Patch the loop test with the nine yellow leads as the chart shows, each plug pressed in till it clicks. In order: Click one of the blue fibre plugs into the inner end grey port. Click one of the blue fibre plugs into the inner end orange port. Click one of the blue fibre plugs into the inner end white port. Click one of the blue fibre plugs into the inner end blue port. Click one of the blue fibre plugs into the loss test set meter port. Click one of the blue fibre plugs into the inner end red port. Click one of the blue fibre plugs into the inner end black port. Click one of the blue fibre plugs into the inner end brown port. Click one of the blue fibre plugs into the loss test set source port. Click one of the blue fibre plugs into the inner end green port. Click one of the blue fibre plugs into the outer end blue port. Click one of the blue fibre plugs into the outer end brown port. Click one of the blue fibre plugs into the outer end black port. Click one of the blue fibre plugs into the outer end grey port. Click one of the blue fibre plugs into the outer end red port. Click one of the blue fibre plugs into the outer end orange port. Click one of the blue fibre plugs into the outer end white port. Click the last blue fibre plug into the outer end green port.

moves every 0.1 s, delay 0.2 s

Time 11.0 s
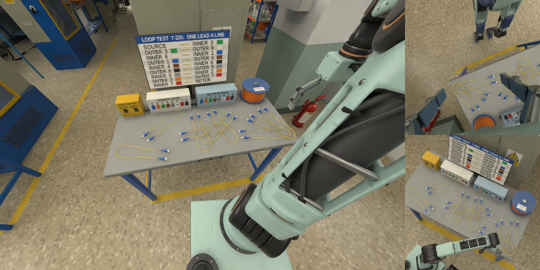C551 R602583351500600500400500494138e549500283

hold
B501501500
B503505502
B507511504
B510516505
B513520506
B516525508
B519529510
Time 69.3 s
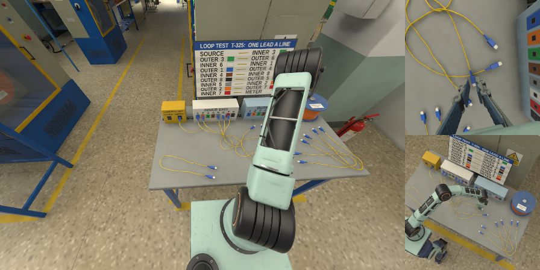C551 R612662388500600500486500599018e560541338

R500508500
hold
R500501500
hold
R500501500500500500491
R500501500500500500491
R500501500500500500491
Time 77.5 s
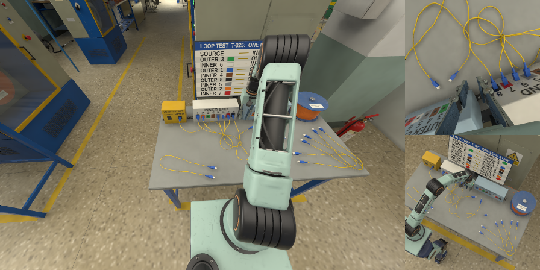C552 R571650407501600502401501512027e546533336

R556500477499526500500
R557500477499526500500
R558500477500526500500
R555501477500525500500
R554500478500523500500
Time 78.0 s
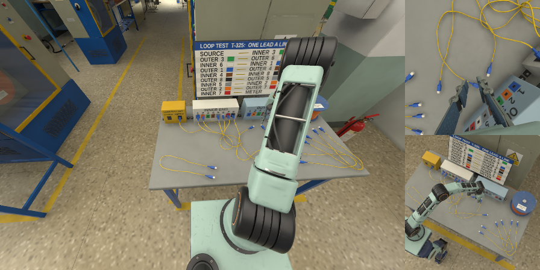C551 R602650394500600500418500557027e558533333

R547500481499518500500
R541500483499515500500
R531500487500511500500
R523500490500508499500
R512500495
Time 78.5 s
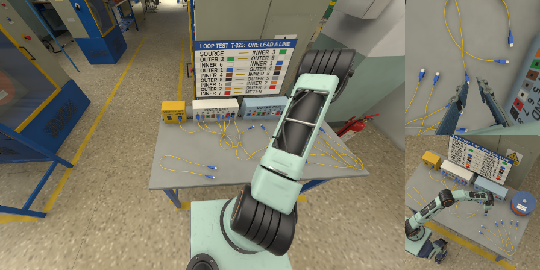C552 R627650384499600500444500583027e570538331

hold
hold
hold
hold
R496515497
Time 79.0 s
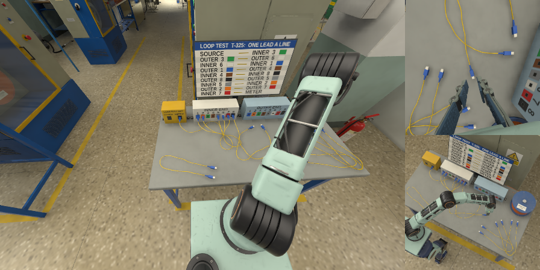C551 R632650382500600500448500585027e573540331

R493531495
R493537496
R496532497501501500500
R498524498
R499516499500500500473
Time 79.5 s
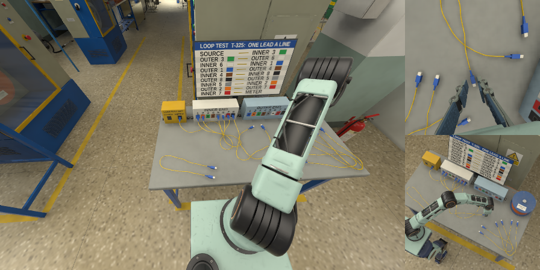C552 R629662380500600500448500585027e574543332

R499508500
hold
hold
R500500500
hold
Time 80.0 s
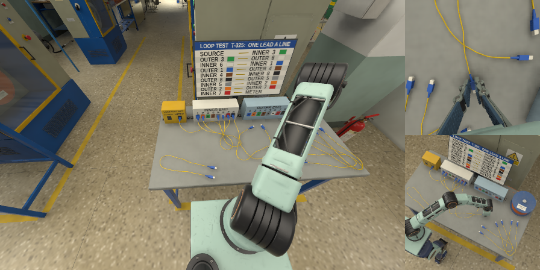C551 R629668380500600500448500585012e575546334

hold
hold
R500486500
R497471501500499500500
R487459503500495500500
R474459506500490500500
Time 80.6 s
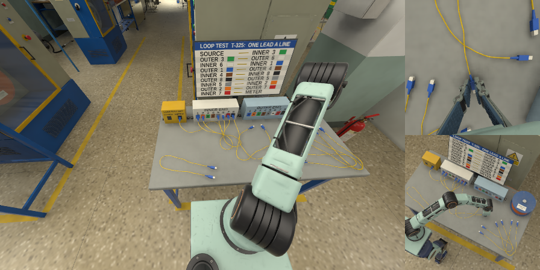C552 R629666380500600500448500585012e575545333

R458471510500486500500
R447487512499485500500
R442497514499484500500
R441499514500482500500
R442500513500482500500
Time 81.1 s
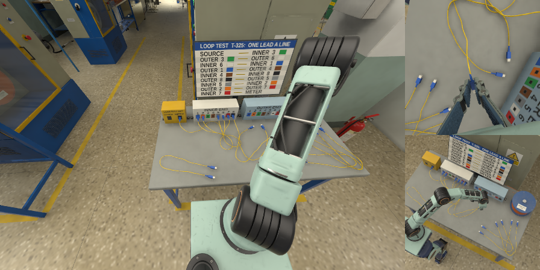C551 R612650384501600501433500574012e563531329

R441500513500482500500
R440500514500481501500
R441500514500481501500
R442500514500482501500
R442500513500482500500
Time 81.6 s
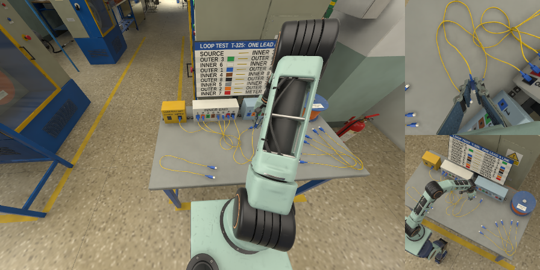C551 R580650391501600501411500547012e549525329

R441500513501482500500
R442500513501483500500
R440500513500483501500
R441500513500485501500
R446501513501487500500
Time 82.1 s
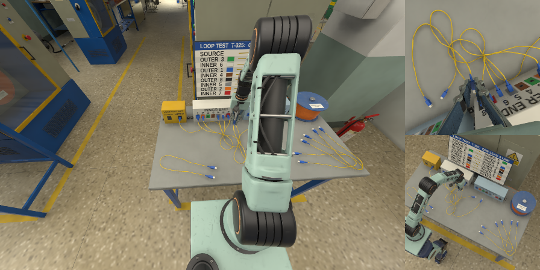C551 R548649399501600502401500514012e536525330

R454503512501490500500
R468511512
R484517513500498501500
R494515512
R498508511
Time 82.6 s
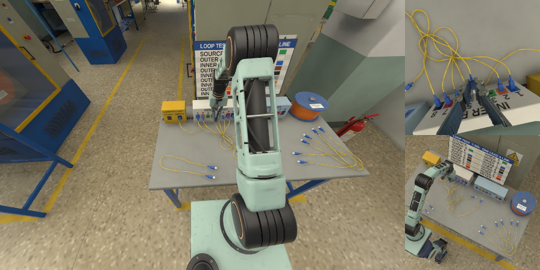C551 R522651405500600502400501493012e526530334

hold
hold
R501500500
hold
hold
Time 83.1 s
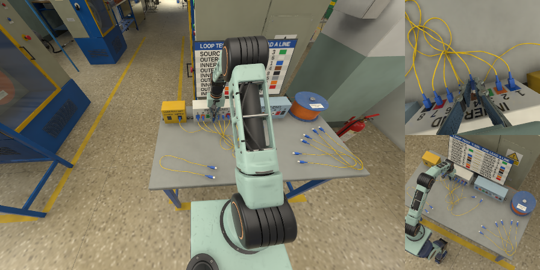C551 R520656410499600502400499492012e525534338

hold
R500500501
R501499504500500499500
R501499505
R500500505
R500500505
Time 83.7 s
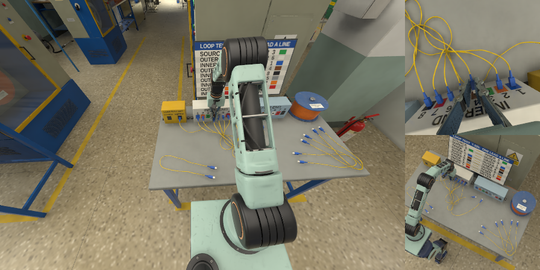C551 R520656411500600502400500492012e525535338

R500500505
R500500506
R500499507
R500499508
R500500508
